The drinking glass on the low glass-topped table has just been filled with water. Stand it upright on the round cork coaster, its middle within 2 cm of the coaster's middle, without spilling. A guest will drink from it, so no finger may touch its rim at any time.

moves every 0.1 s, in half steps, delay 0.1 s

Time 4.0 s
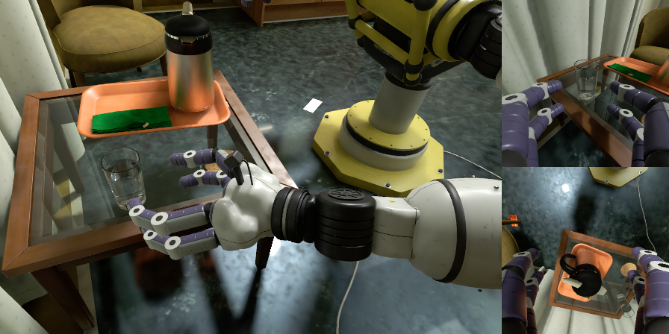C545 R490561479500600500562500422202t529383735i529616735m471616735r471384735e508500594 L464623354413529540541500591105t529565734i529435734m471435734r471565734e653579312

L430516533502498506500t500492499i500514499m500514499r500486499e436538509
L441508528501498504500t500495500i500507500m500507500r500493500e447536510
L454504521t500484498i500521497m500521497r500479497e459526509
L467502515501498502500t500491501i500508501m500508501r500492501e469512506
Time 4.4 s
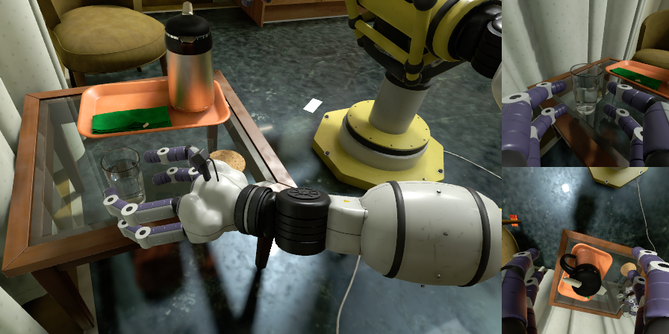C545 R490561479500600500562500422202t529383735i529616735m471616735r471384735e508499594 L451626360412527540541500591084t529557734i529447734m471447734r471553733e641586314

L474500511t500489501i500511501m500511501r500489501e476504504
L484500508t500490501i500509502m500509502r500491502
Lt500489500i500511500m500511500r500489500
Lt500494500i500501500m500505500r500499500
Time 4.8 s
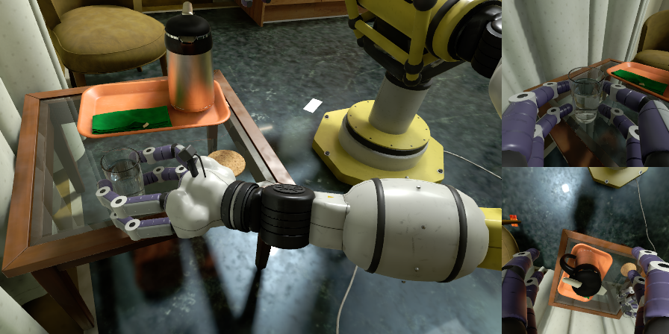C545 R490561479500600500562500422202t529383735i529616735m471616735r471384735e508500594 L447626362412526539541500591060t529544735i529458735m471460735r471541735e637587314

Lt500493498i500511497m500509497r500490497
Lt500482494i500528491m500526491r500474491
Lt500471490i500544483m500541484r500458484
Lt500469489i500547482m500544483r500456483
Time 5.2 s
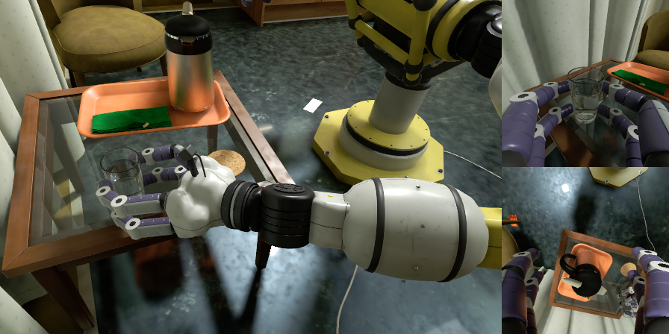C545 R490561479500600500562500422202t529383735i529616735m471616735r471384735e508500594 L447626362412526539541500591058t529542734i529459734m471461734r471540734e637587314

L500498500i500546482m500543483
hold
hold
hold
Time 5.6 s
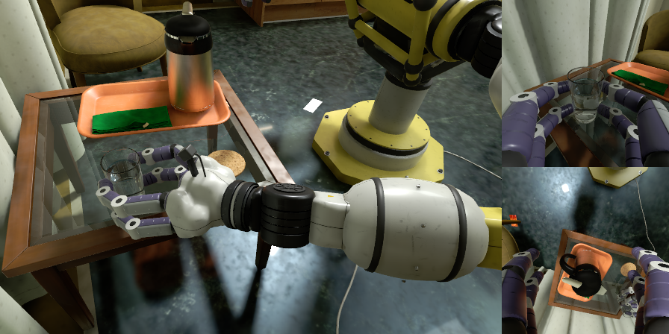C545 R490561479500600500562500422202t529383735i529616735m471616735r471384735e508500594 L447626361412526539540500591057t529541734i529459734m471462734r471539734e637587314

hold
L500498500
hold
hold
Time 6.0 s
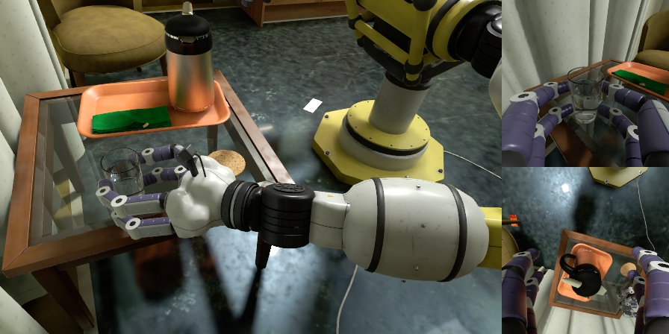C545 R490561479500600500562500422202t529383735i529616735m471616735r471384735e508500594 L447626361412526539541500591057t529541734i529459734m471462734r471539734e637587314

L500492500
L500486500
L500474500
L500468500
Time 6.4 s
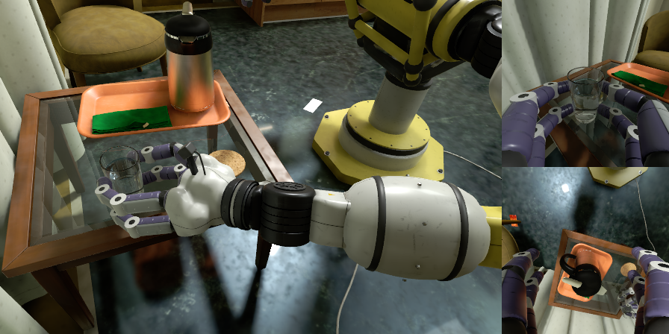C545 R490561479500600500562500422202t529383735i529616735m471616735r471384735e508500594 L447623361412526539541500591057t529541734i529459734m471462734r471539734e638585314

L502462499
L502460499
L500472500
L500482500
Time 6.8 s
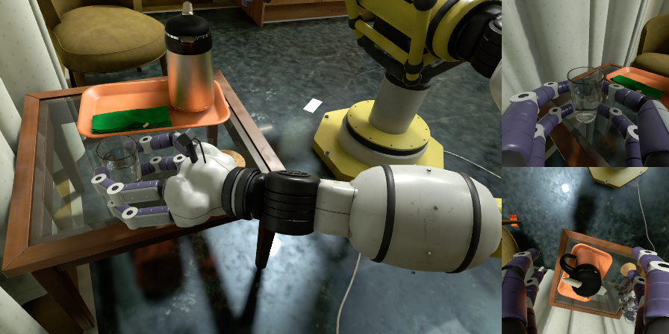C545 R490561479500600500562500422202t529383735i529616735m471616735r471384735e508500594 L447616361412526539540500591057t529541734i529459734m471462734r471539734e638581314

L500492500
hold
hold
L500498500
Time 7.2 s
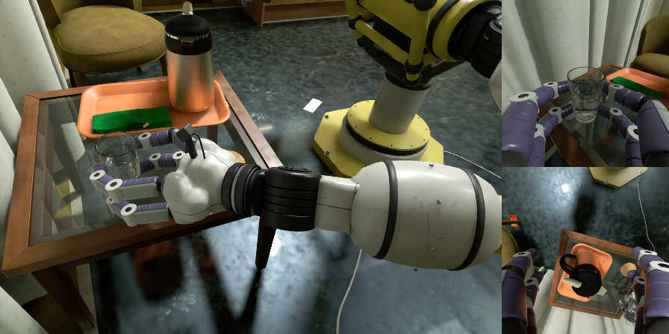C545 R490561479500600500562500422202t529383735i529616735m471616735r471384735e508500594 L447616361412526539541500591057t529541734i529459734m471462734r471539734e638581314

hold
L505498503
L515498509
L529498517
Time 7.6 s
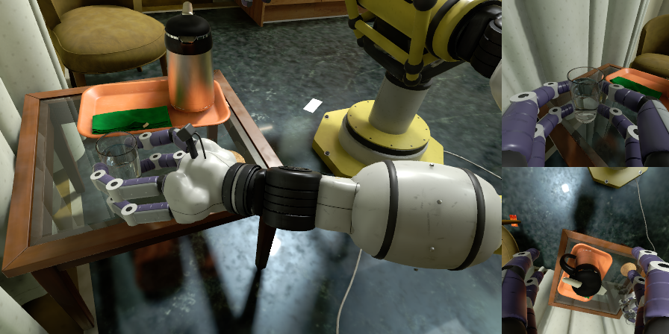C545 R490561479500600500562500422202t529383735i529616735m471616735r471384735e508500594 L448616362412526539540500591057t529541734i529459734m471462734r471539734e639580314

L542498526501502502500
L555496537500506500500e542492493
L568498544500510500500e548492494
L575496550500512500500e556498493
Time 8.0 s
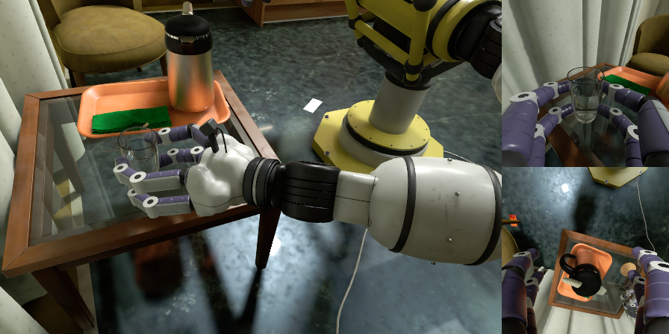C545 R490561479500600500562500422202t529383735i529616735m471616735r471384735e508500594 L459616369413526541543500590057t529541734i529459734m471462734r471539734e648578312

L579500549500514500500
L580500551502516499500
L580498551502518499500
L578498552502516499500
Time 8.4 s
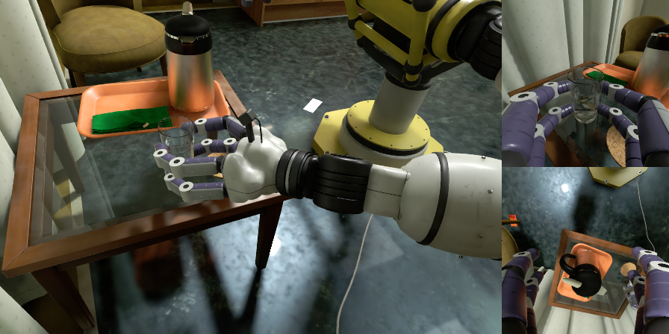C545 R490561479500600500562500422202t529383735i529616735m471616735r471384735e508500594 L474616379416526547549500587057t529541734i529459734m471462734r471539734e657579312

L576502552500516500500
L570506548500512500500
L563510541e542498503
L546514531502506499500e530498503
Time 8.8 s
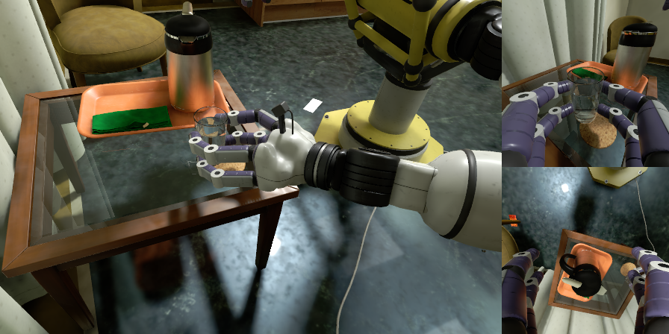C545 R490561479500600500562500422202t529383735i529616735m471616735r471384735e508500594 L489617389419526553555501583057t529541734i529459734m471462734r471539734e669580312

L531520523e517502502
L518528512
L507526504
L502516499
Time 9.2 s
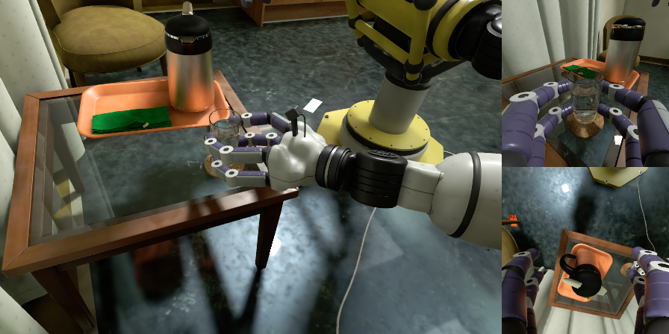C545 R490561479500600500562500422202t529383735i529616735m471616735r471384735e508500594 L495622393420525555557500583057t529541734i529459734m471462734r471539734e674581312

L500514500
L500510500
hold
hold
